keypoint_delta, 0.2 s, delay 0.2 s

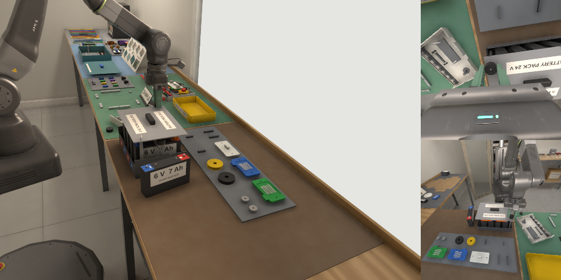R -166 430 1052, 0 100 0, 39 0 -92, 27. Base. Camera 1433, 4 48 88, 100 -8 0

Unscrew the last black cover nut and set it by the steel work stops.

R500498500494500514506500486
